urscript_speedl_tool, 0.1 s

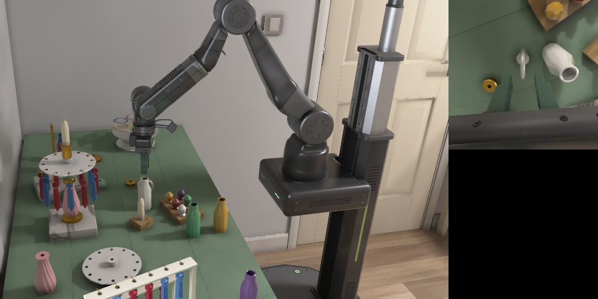R -209 755 1437, 0 100 0, 5 0 -100, 30. Base. Camera 867, 2 43 90, 100 -6 0

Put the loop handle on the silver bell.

speedl(in_tool([0.005, -0.002, 0.120, 0.00, 0.00, 0.32]), a=5)
rq_move(186)
set_base([0.000, 0.000, 0.00])
